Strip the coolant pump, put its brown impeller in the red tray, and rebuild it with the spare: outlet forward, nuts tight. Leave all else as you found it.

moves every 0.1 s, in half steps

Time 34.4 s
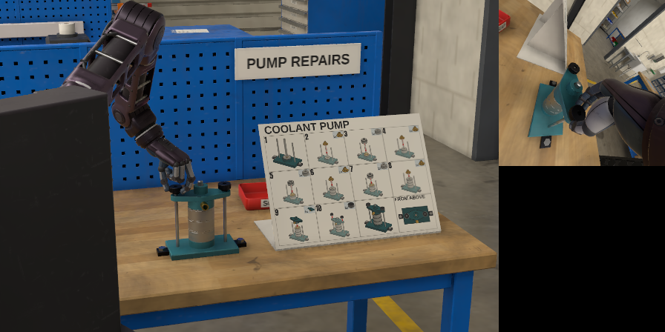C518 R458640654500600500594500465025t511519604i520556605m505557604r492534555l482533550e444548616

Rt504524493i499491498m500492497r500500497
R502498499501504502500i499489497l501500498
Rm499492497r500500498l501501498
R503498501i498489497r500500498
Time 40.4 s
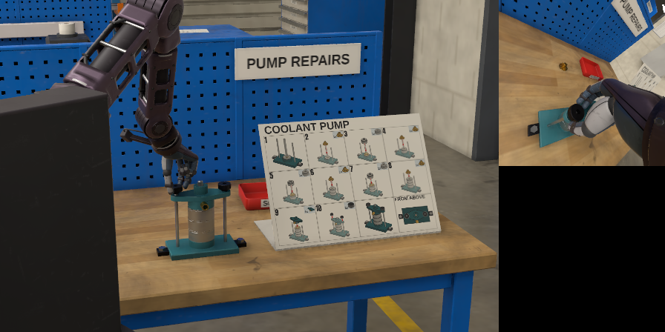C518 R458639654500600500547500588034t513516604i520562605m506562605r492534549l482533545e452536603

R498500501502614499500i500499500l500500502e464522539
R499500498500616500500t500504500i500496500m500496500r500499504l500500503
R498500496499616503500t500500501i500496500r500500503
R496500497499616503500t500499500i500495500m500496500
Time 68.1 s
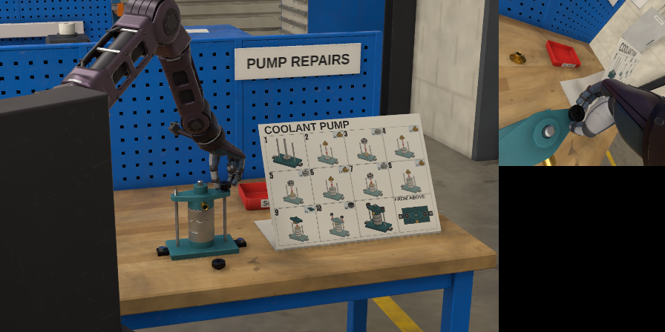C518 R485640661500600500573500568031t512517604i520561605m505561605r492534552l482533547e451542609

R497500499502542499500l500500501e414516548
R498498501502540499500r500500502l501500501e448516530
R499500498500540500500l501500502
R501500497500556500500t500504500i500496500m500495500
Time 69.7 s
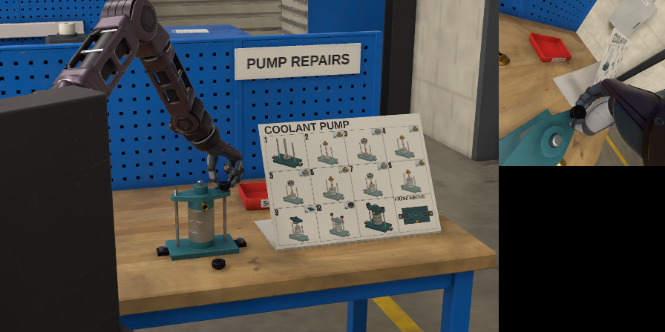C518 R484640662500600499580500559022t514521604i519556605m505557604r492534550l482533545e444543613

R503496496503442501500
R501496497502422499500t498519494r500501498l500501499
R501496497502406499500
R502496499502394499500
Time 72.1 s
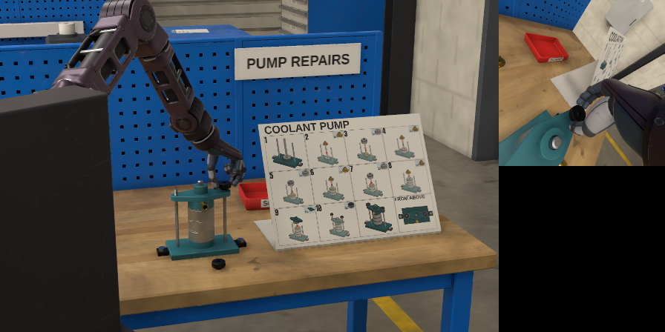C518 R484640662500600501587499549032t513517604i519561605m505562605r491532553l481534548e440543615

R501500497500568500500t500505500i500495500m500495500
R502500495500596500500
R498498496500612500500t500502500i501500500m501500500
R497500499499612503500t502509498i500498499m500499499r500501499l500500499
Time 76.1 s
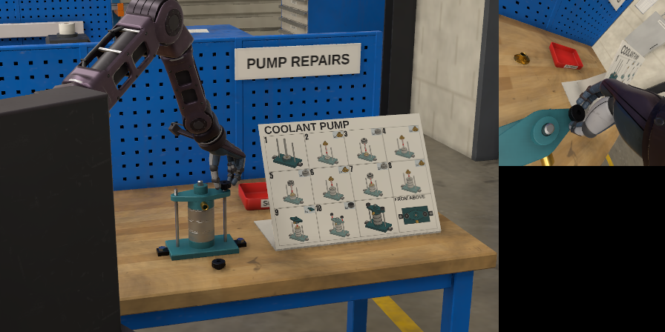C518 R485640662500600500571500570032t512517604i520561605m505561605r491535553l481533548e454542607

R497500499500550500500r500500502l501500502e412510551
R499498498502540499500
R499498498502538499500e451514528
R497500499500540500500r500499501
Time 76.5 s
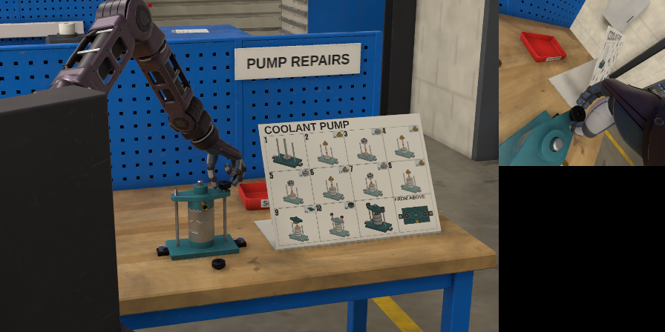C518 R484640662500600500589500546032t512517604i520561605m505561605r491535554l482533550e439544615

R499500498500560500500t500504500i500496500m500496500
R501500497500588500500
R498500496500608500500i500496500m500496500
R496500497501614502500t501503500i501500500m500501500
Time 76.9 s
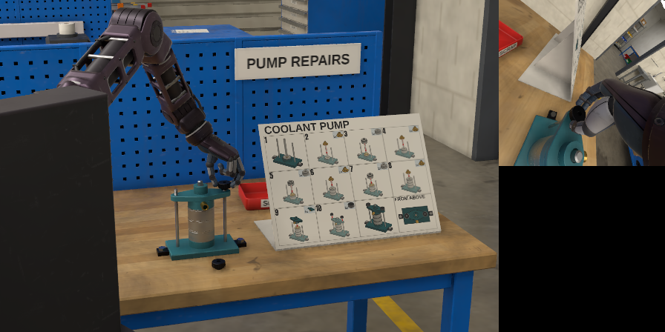C518 R484640662500600500599500484026t512519604i520558605m505558605r491534555l482533550e444549616

R496500497501560502500t502509498i500497499m500497499r500500499l500500499e507538517
R499500498500468500500t502517496i499493498m500493497r500500497l500500498
R501496497499406498500t502520494i498490497m500490496
R501494497501386497500i499493498l501500498e484452479
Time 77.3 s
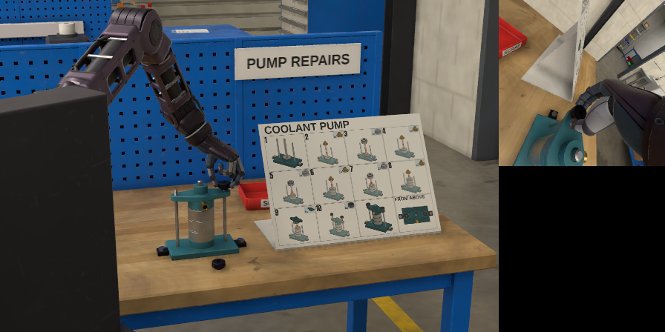C518 R484640662500600500600500508023t514521604i519556604m505557604r491534553l482533548e444548616

R501496497500402500500t501520494i499491498m500489497r500500498l501501498
R500496496500430500500t500521494m500490497r500500498e468486503
R501496497500452500500r500500498l500500498e476496506
R500496496500460500500
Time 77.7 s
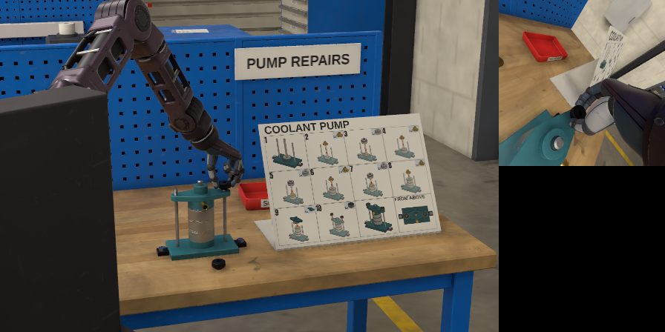C518 R484640662500600500584500554022t514521604i520556605m505556605r491534551l482534546e439544615

R500496496500462500500t499521493r500500498l500500498
R503498496501460502500
R503496496500442500500t498519494r500501498l500501498
R501496497502420499500
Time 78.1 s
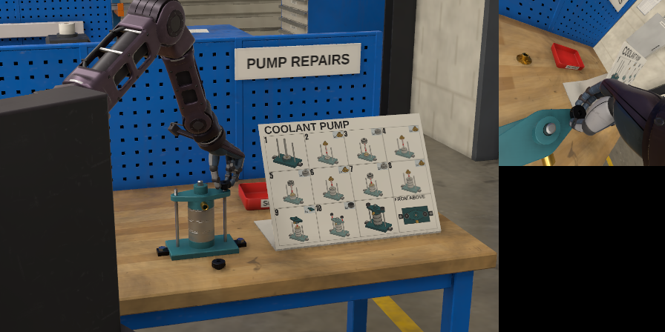C518 R484640662499600499565501576022t514521604i520556605m505557605r492534549l482534544e455542606

R501498497502404499500
R501498497502392499500t498518495i499493498m500491497r500501499l500501499
R502498499502386499500t498517495
R502498499502382499500m500492497r500501499
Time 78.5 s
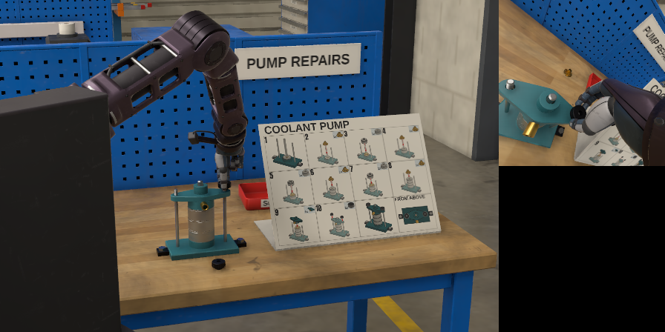C518 R484640662499600500486500599022t513521604i520556605m505557605r492535547l481535543e476550592

R502498499501388497500t498516495i499494498r500501499
R502498499499392498500
R502498499500412500500t499509498i499497499m500495498
R501496502500446500500t500501500i500499500m500499500
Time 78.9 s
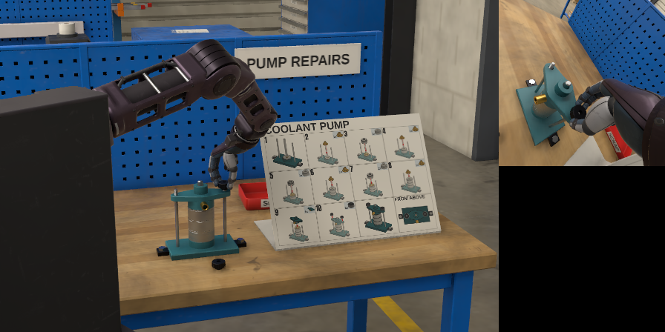C518 R484640661499600500429500571023t513521604i520556605m505557605r492536547l481535542e481563594

R500496500500496500500t500498500i500502500m500502500r500499501
R500498500500556500500t500496500i500503500m500504500e505466475
R499498498500598500500i500503500m500504500
R499496498500616500500
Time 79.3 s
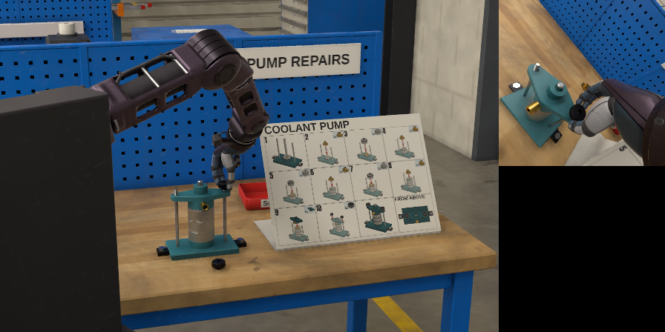C518 R485640661499600500461500592030t513517604i520560605m505561605r492535547l481535542e481558591

R497496499499618498500t500499500r500500502l501498502
R496498500499616498500i500501500r500500503
R496500500502612499500r500500503l501498502
R498500501502606499500r500500503l500499504
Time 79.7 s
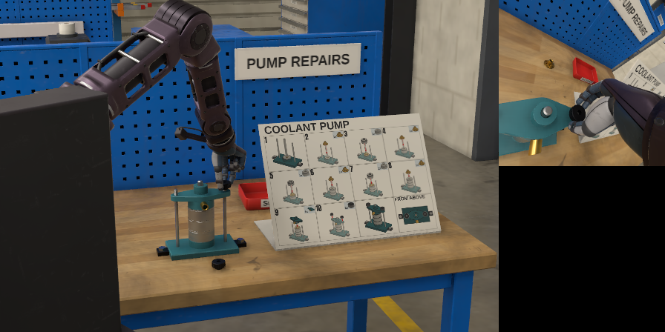C518 R484639662499600500542500591032t513517604i520561605m505562605r492535550l482533545e468544597

R500498500499596498500r500500503e386482579
R499500498499580498500
R497500499500566500500r500500502
R498498501502558499500r500500502l500500501e438514537
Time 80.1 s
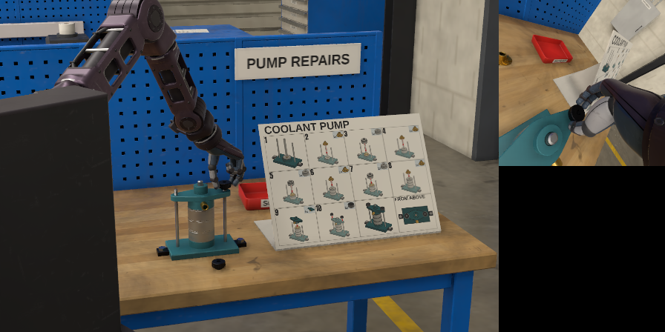C518 R485639662500600500584500555032t513516604i520561605m505562605r492535553l482533548e445542612

R496498502502560499500t500505500i500496500m500495500r500499502l500500502
R502502495499580503500t499500500r500499502
R502500495499602503500i500495500m500495500
R495500496498614501500t500506499i499499500m500499499
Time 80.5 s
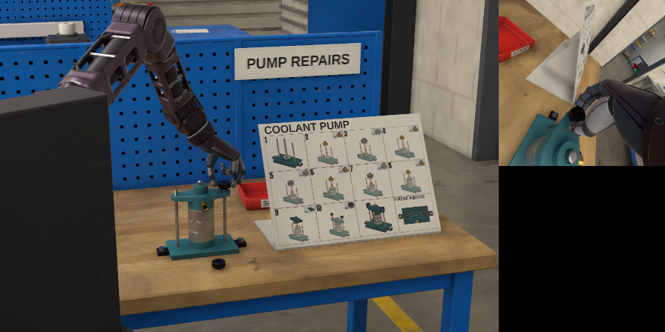C518 R485639662500600500600500496027t512516605i520556605m505557605r492534556l482533550e446547614

R495502498498610501500t502515497i499497499m500497498r500500498l501500498
R496500497500570500500t502523494i499492498m500491497
R498498496500528500500t503521494i499490497m500489496r500500497
Ri498489497m500488496l501500498
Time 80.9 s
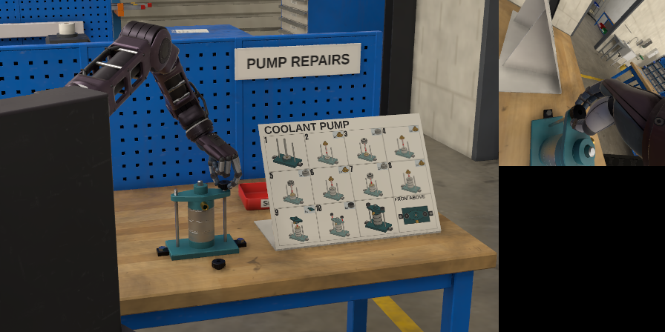C518 R484640662500600500590500456022t512522604i521557605m505558605r492534553l482533548e448556618

Ri498489497r500500498
Rt502520494r500500498l500500498
R499500498500476500500r500500498l500500498
R499498498502432499500
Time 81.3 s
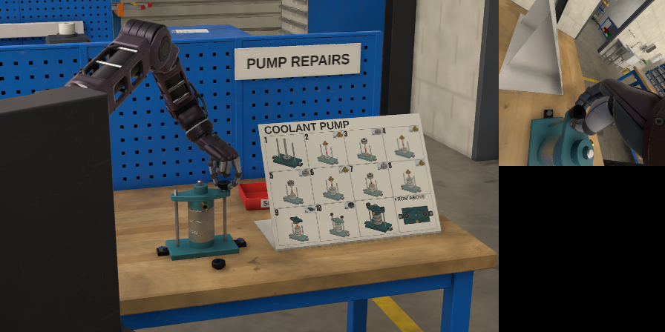C518 R484640662500600500594500467022t513522604i520556605m505557605r492534551l482533545e448555618

R502498499502396499500t502521493r500500498l500501498e490442476
R502498499502384499500
R500498500499396498500
R499498498500412500500t501521493i499492497m499491496r500501498l500501499e490478490
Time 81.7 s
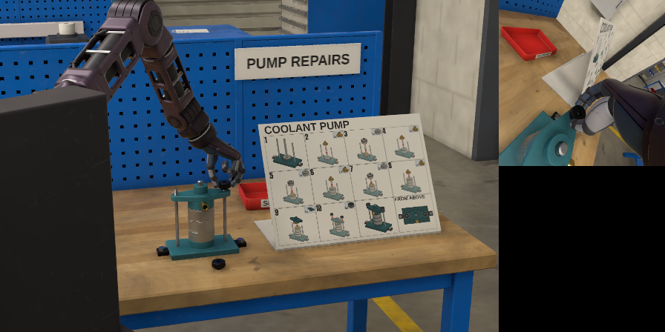C518 R484639662500600500591500542022t513521604i520555605m505556605r492534549l482534544e445544613

R499498498500428500500e533486476
R499498498500430500500t501520494i499492498m500492497
R501498497500416500500t500520494i498491498m500491497r499501499
R501498497502402499500t500521493i498490497l500501500
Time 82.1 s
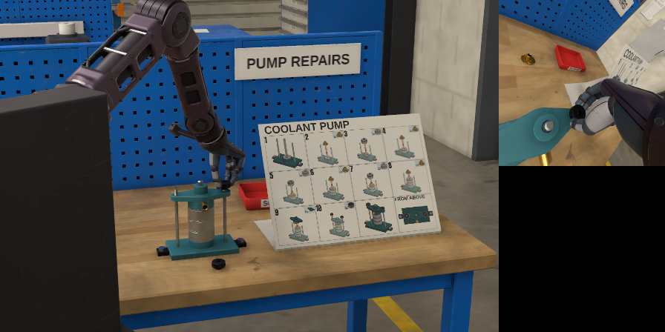C518 R484639662499600500561501579022t514522604i520556605m505556605r492535548l482535543e458542604

R500498500502392499500
R500498500502388499500t499518494i499490497r500501499
R500498500502386499500
R500498500502384499500
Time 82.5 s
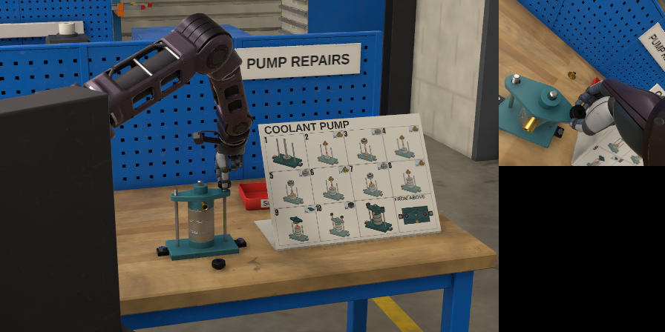C518 R484639661499600500476500597022t513522604i520556605m504556605r492536547l482535543e477551591

R500498500501388497500i499491498
R500498500499398498500t500514496i499493498m501493497
R500498500500430500500t500505499i499497499m500497499
Rt500499500i500501500m500501500
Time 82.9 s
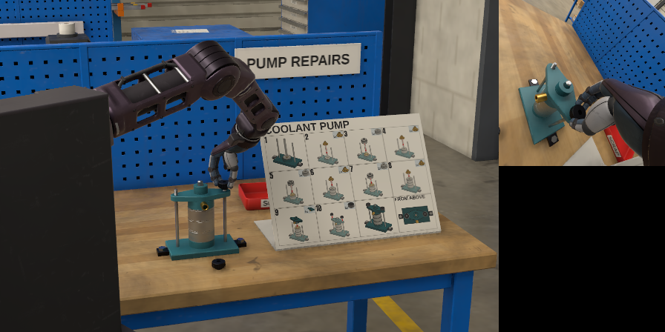C518 R484639661500600500424500565023t514521604i520557605m504557605r492536547l482535543e480563595

R498498501500528500500t500497500i500503500m499503500
R498500501500582500500t499496500i500504500m500504500
R499498498500610500500
R497496499500616500500i500501500
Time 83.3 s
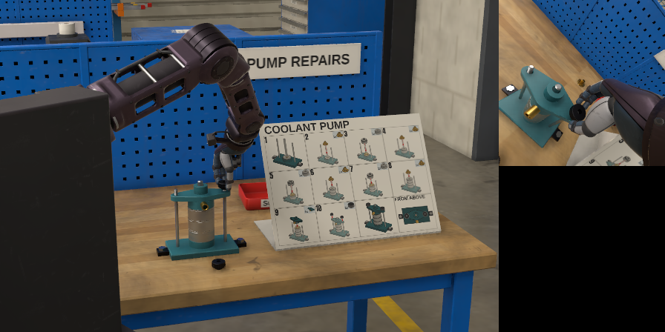C518 R485640661499600500471500596031t513517604i520561605m504561605r492536547l482535543e479555591

R497496499500616500500r500499503l500498502
R498498501501616497500m501500500l500499502
R498500501501608497500i500501500r500498506l500499504
R497500499499598498500r500499503l500499502
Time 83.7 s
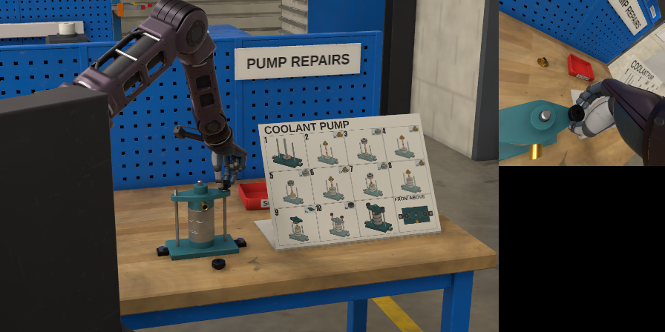C518 R485639661500600500549500587032t513517604i520561605m505561605r492534551l482534546e466544599

R497500499500586500500r500500502l501498503
R496500500500572500500r500500502l501499503
R496500500500562500500r500499502e401512557
R496498502502558499500r500500502e459514529
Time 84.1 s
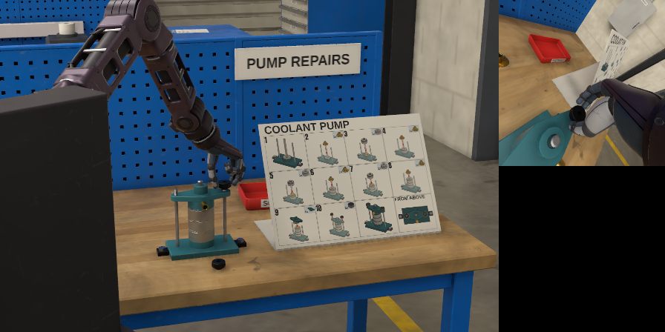C518 R484639662500600500586500552032t513517604i520562605m505561605r492533554l482533549e444543613

R499498498502568499500t500505500i500495500m500495500r500500502l500500501
R502500495500590500500
R500500496499608503500t500502500m500495500
R496500497499614503500t501503500i499500500m500500499
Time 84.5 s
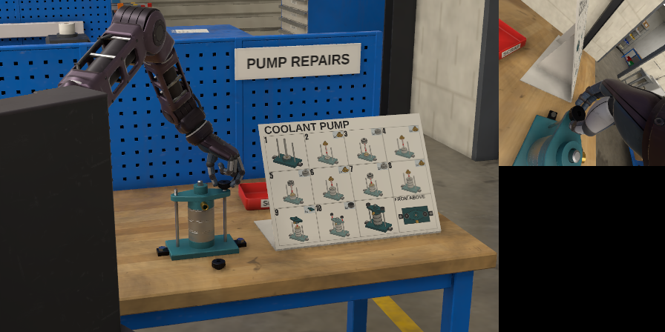C518 R485639662500600501599500488026t512518605i520557605m505557606r492534555l482533550e446548615

R496502497498574501500t501511498i499497499m500497498r500500499l500500499
R499500498500488500500t502518495i499493498m500492497r500500497l501500498e496496500
R501496497502416499500t502520493i499490497m500489496
R501494497502386499500t502521493i499490497m500488496l501500498
